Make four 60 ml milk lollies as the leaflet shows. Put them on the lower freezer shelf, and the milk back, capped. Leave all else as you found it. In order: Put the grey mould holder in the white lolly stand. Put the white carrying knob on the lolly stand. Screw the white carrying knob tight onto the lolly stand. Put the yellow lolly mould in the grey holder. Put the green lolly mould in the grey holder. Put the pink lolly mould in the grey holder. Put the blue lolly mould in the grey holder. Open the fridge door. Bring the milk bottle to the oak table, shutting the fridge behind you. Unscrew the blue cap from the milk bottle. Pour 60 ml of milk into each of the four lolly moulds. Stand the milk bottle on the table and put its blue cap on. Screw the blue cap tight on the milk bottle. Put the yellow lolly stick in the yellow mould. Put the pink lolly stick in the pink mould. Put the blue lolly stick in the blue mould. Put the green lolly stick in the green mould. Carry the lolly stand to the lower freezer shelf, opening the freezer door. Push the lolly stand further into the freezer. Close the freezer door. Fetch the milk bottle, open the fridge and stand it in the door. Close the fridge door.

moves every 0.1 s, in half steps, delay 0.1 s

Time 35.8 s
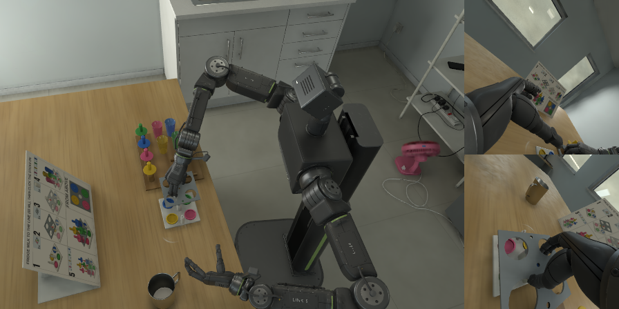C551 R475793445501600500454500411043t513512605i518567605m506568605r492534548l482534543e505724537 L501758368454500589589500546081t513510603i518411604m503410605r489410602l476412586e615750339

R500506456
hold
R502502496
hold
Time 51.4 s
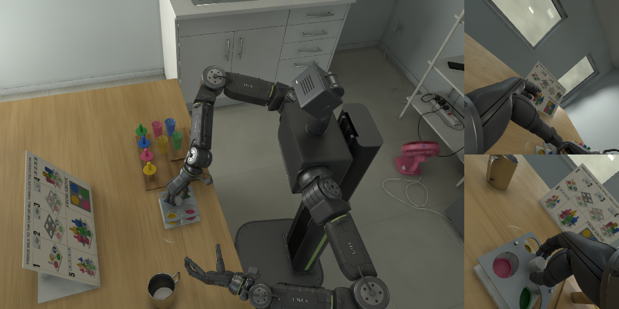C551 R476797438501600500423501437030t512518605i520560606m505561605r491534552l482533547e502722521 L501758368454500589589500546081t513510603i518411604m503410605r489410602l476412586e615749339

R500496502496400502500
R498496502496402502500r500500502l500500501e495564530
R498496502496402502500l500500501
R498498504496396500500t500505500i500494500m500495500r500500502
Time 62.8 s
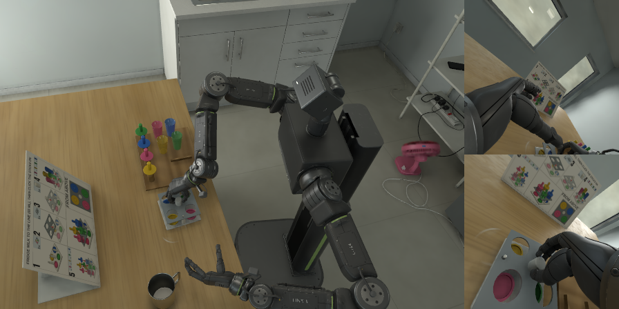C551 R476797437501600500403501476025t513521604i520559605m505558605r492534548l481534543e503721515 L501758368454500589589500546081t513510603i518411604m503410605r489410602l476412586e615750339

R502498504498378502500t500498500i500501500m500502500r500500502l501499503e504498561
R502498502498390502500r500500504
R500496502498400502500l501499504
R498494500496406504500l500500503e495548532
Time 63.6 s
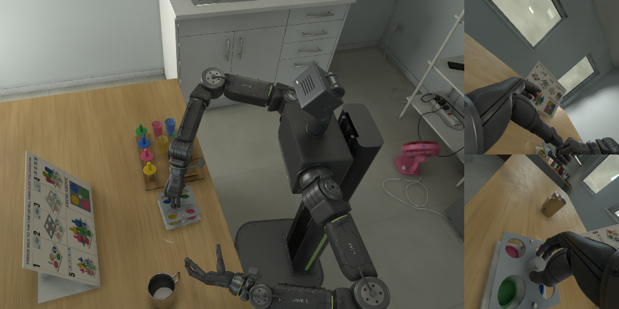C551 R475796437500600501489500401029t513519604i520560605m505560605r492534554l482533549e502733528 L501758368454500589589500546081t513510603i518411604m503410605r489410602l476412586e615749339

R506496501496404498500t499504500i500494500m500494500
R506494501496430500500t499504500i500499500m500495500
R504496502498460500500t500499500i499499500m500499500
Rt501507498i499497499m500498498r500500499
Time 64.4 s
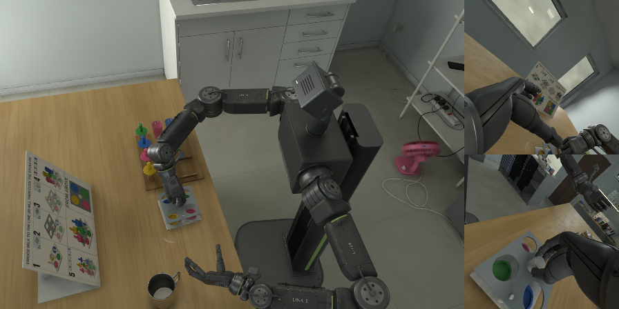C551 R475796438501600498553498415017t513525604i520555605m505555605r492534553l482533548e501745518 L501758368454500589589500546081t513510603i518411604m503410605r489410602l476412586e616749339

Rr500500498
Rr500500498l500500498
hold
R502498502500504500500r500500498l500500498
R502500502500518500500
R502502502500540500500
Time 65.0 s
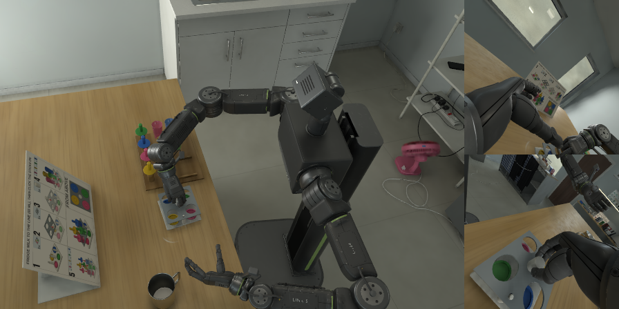C551 R475796437501600499553498415017t513525604i520555605m505554605r492534550l482533545e501745518 L501758368454500589589500546081t513510603i518411604m503410605r489410602l476412586e615749339

R502502504502574500500r499501498l500501499e501470550
R502500504502602500500
R500500502500612500500t501513496i499493498m500494498
R500500502496610500500t502514496i499492498m500493498r500501499l500501499
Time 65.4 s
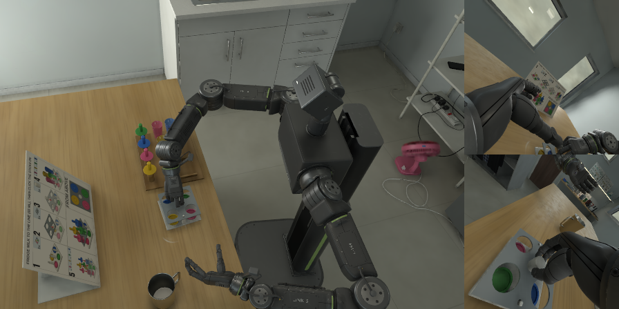C551 R476796438500600501517501401017t512525604i520555605m505554605r491535548l482534544e501740526 L501758368454500589589500546081t513510603i518411604m503410605r489410602l476412586e615750339

R502500502496604500500t502516495i499491498m500492497e506426503
R504500502496604498500r500501499e501470492
R504500502498608498500
R502500502498618500500r500501500
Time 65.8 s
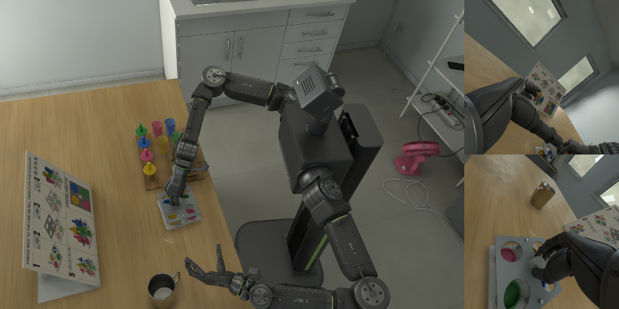C551 R476796438501600500453500412016t512525604i521555605m505554605r491535547l482535543e502728528 L501758368454499589589500546081t513510603i518411604m503410605r489410602l476412586e615749338

R500500502498626500500e492512441
R502500500500630500500e495488409
R502500500500626500500e505452386
R502500500502610500500e516434381
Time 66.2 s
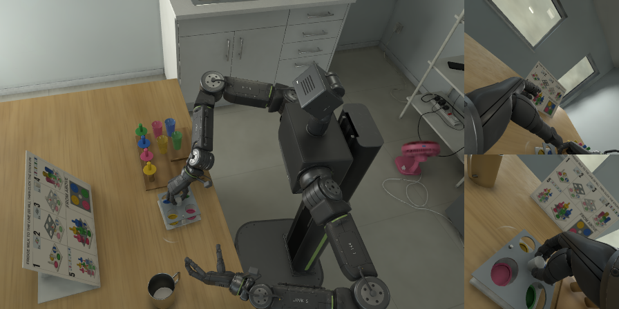C551 R476796438502600498406501466016t512525604i521554605m505554605r492536547l482535543e501729519 L501758368454500589589500546081t513510603i518411604m503410605r489410602l476412586e615749339

R500498502502588502500t502511497i499495498m500495498e522438396
R500498502502556500500t501503500i500499500m500499500e519458428
R500498502502520500500t501500500i500501500m500501500
R502498504502478500500t501499500i500502500m500502500
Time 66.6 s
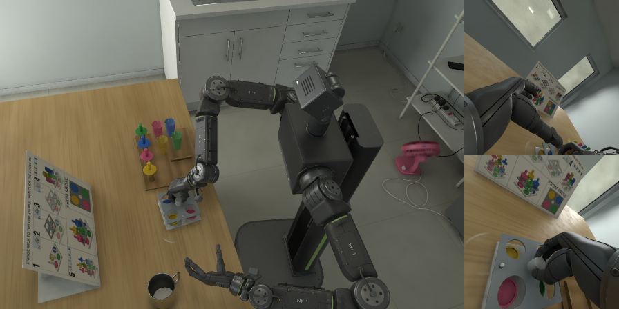C551 R476796437500600498403501522018t510523605i521554605m505554605r492536547l482535543e505718501 L501758368454499589589500546081t513510603i518411604m503410605r489410602l476412586e615750339

R502500504502442500500t501499500i500503500m500502500
R502500502500408500500t501499499i500504500m500503500e486520577
R504500502500386500500t501496499i500505500m500505500r500500501l500500501e483544607
R502498504500376502500t501496500r500500503l501498502
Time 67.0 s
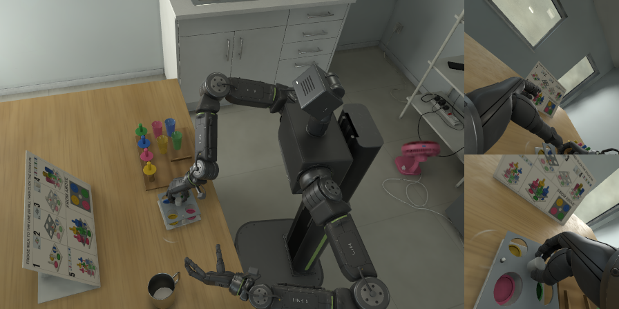C551 R475796437501600499400501494023t512521604i521557605m505556605r492536547l482535543e504718508 L501758368454500589589500546081t513510603i518411604m503410605r489410602l476412586e615750339

R501498506498374502500i499502500r500499504l500498504
R502498504498384502500i499501500r500498506l500499503
R502498502496394502500
R498496500496402502500r500499503l500500503
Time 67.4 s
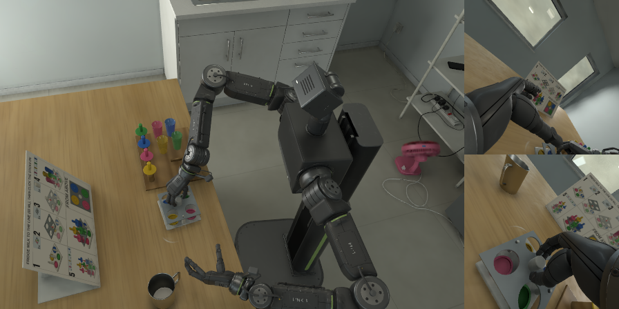C551 R476797438501600501431501428031t512517604i520560605m505561605r492535552l482533546e503722523 L501758368454500589589500546081t513510603i518411604m503410605r489410602l476412586e615749339

R496496500496404502500r500500502l500500502e494568523
R498496502496404502500t500502500i500499500m500499500l501500503
R500498504496394500500t500505500i500496500m500495500r500500501
R502498504498384500500t500505500i500496500
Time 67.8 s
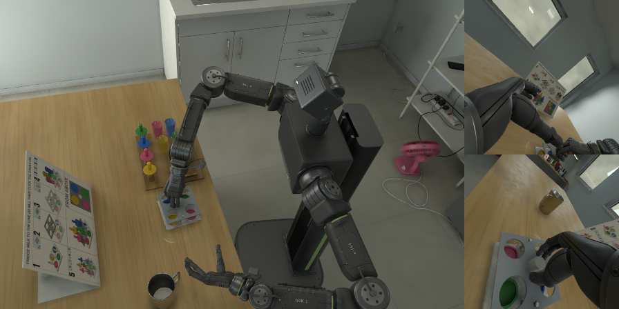C551 R475796438500600501491501400029t513518604i520560605m505560605r492534555l482533549e502735527 L501758368454500589589500546081t513510603i518411604m503410605r489410602l476412586e615750339

R504498500496396500500t500505500i500496500m500495500
R506496501496420500500t500504500i500501500m500498500
R506496503498452500500t500504500i500501500m500501500
R504496502500476500500t500504499i500497499m500498499
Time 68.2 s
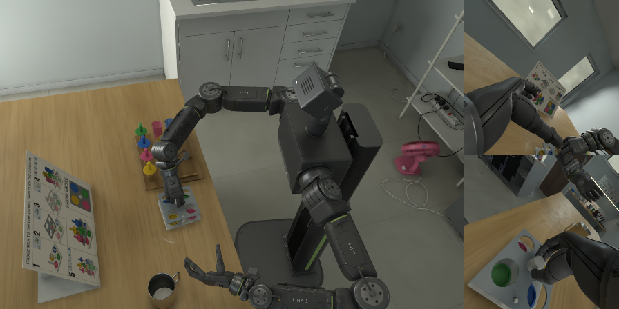C551 R475796437500600499543499410021t513523605i520557605m505555605r492534556l482533550e501744521 L501758368454500589589500546081t513510603i518411604m503410605r489410602l476412586e615750339

Rt501510497i499493499m500494498r500500498l500500498
Rt501509497
R502500502500512500500t501509497r500500497l500500498
R502500502500530500500t501510497m499494498l500500498
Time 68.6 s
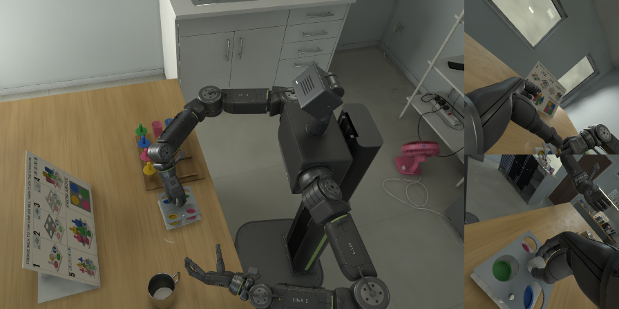C551 R476796438501600499553499415018t513525604i520556605m506555605r492534554l482533549e501745518 L501758368454500589589500546081t513510603i518411604m503410605r489410602l476412586e616750339

R500500504500564500500t501512497i500495499m499494498r500500498e501474546
R500500502500596500500r500500498l501500498
R500500502500610500500i499494498m500494498r500500498
R502500502498608500500t501513496i499493498m500493498r500500498l500500498
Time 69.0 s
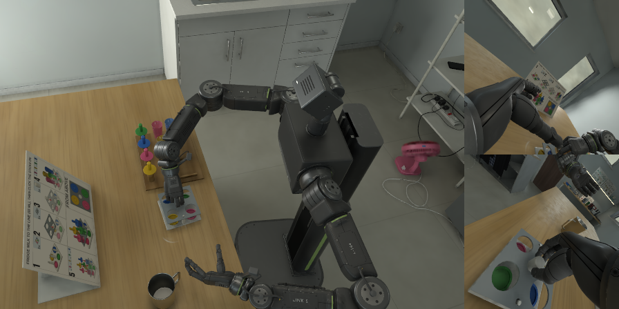C551 R475796438500600500522500402017t513525604i520555605m505554605r492534552l482533547e501741525 L501758368454500589589500546081t513510603i518411604m503410605r489410602l476412586e615750339

R504500502498602500500t501516495i498492498m500492498r500500498l500500498
R504500502498600498500m500493497r500500498e505444492
R504500502498602498500r500501498l500501499
R502500502498610500500m500492497l500501499
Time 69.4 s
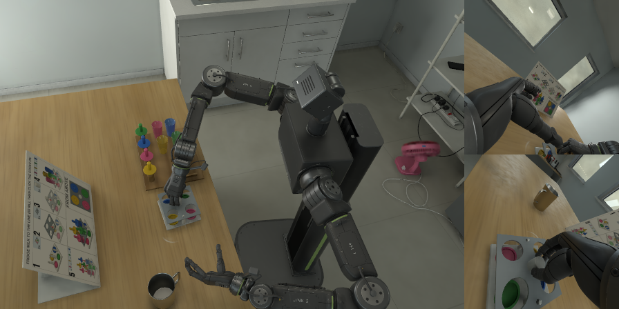C551 R476796438500600501459501409016t512525604i520555605m505553605r492534549l482533544e503726527 L501758368454499589589500546081t513510603i518411604m503410605r489410602l476412586e615750338

R502498500498620502500
R500498500498628502500
R500500500498630500500r499501499l500501499e497496407
R500500500500620500500e506466394
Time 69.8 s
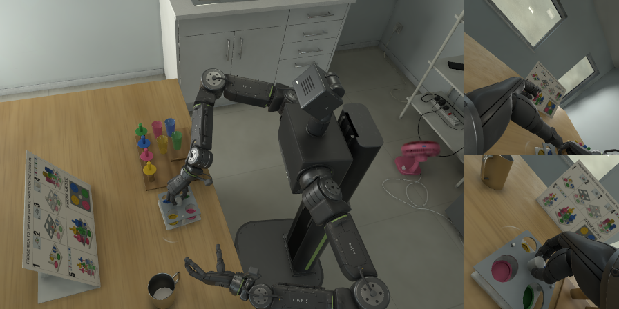C551 R476796438501600499410501457016t512525604i520555605m505553605r492535548l482534543e502728521 L501758368454500589589500546081t513510603i518411604m503410605r489410602l476412586e615750339

R502500500502602500500t502515495i499493498m500494497e515452391
R502498502502570500500t501507498i500497499m500497499e518454415
R502498502502538500500t501500500i500501500m500501500r501499501l500499501
R502498504502498500500t501499500i500502500e508478485
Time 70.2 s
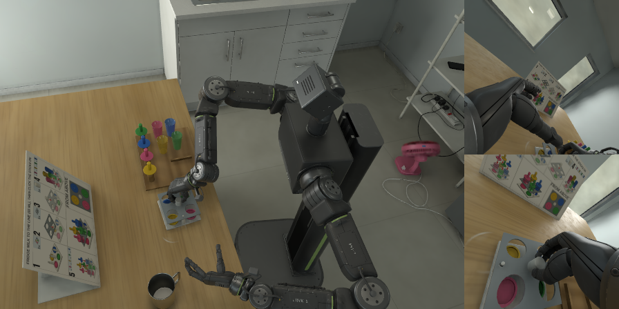C551 R476796437500600498402501518017t511524604i520554605m505554605r491535547l482535543e503721504 L501758368454499589589500546081t513510603i518411604m503410605r489410602l476412586e615749339

R502498504502462500500t501499500i500502500m500502500e500486518
R502500502500424500500t501499500i500503500m500502500e492500560
R502500502500396500500t501497500i500504500m500504500e487524593
R502498504500380502500t500495500i500504500m500505500r500500502l501499503
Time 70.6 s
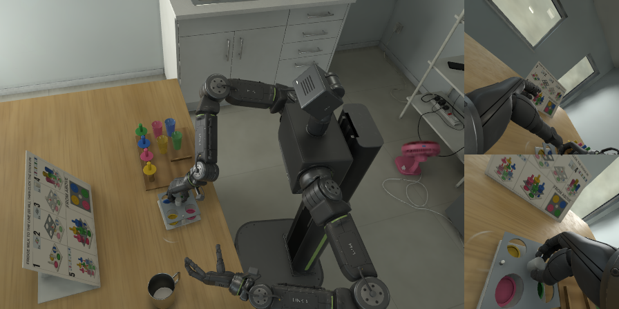C551 R475796437500600499400500502022t512522604i520556605m505556605r492534548l482534543e504718506 L501758368454500589589500546081t513510603i518411604m503410605r489410602l476412586e615749339

R502498504500372502500t500496500r499501504l500499503
R502498504498378502500t500498500r499500504e504500565
R502498502498390502500l500500501
R500496502496402502500r500500502l500500501
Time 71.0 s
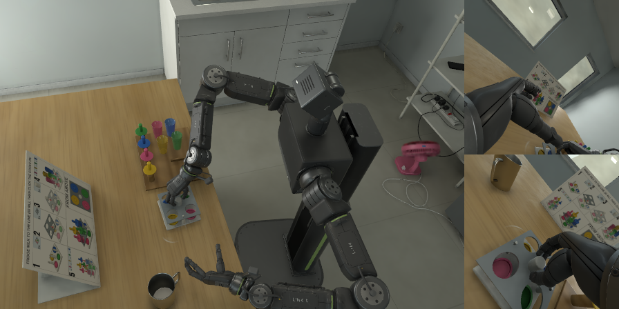C551 R476797438501600501425501434030t512518604i520560605m505560605r492535552l482533546e503721521 L501758368454500589589500546081t513510603i518411604m503410605r489410602l476412586e615749339

R498496500496408502500e495548530
R498496500496408502500r500500502l500500501e490604537
R500498502498404500500t501504500i500498500m500497500r500499502l501500503
R499498506498392498500t501505500i500496500m500495500
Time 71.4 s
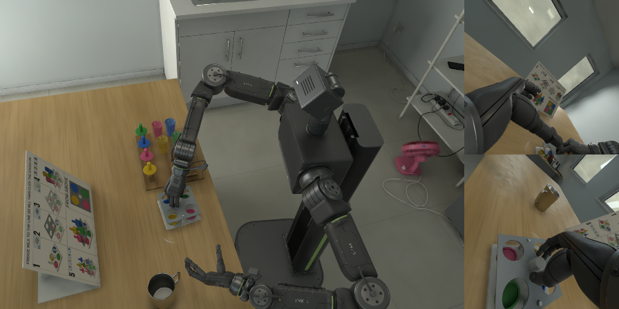C551 R476796437499600501474500403030t512517604i520560605m505560605r492535554l481533547e502727527 L501758368454500589589500546081t513510603i518411604m503410605r489410602l476412586e615750339

R502498504496386498500t500505500
R506496501496402500500t500504500i500496500m500495500
R506496501496430500500t500504500i500501500m501500500
R504496502498462500500t500501500i499500500m500499500
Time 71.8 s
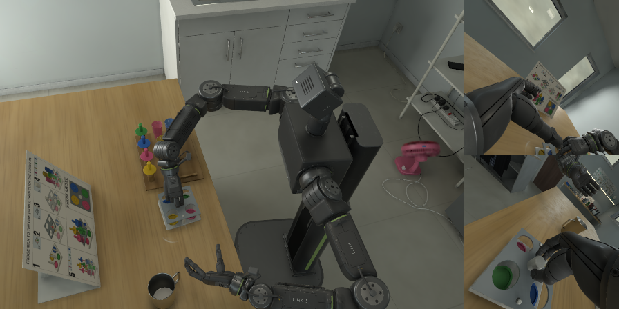C551 R475796438500600500537499407021t513523604i520557605m505556605r492534555l482533550e501743522 L501758368454500589589500546081t513510603i518411604m503410605r489410602l476412586e615749339

R502496504500482500500t501507498i499497499m500497499r500500499l500500499
Rt501513496i499493498m500493497r500500497l500500498
R502498502t500508497i500496499m500495498
Rt500509497i500496499m500495498l501500498
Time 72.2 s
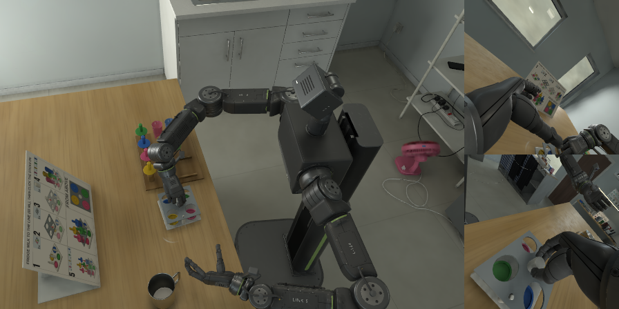C551 R475796438501600499553499415018t513525604i519556605m505555605r492534554l482533549e501745518 L501758368454500589589500546081t513510603i518411604m503410605r489410602l476412586e616749339

Rm500494498r500500498l501500498
Rt500511497i499495499r500500498
Rm500493498r500500498l500500498
Rr500500498l500500498
R502498502500502500500t501514496i500493499m499492497r500500498
R502500502500516500500t501517494i499492498m499491496r500501498l500500498
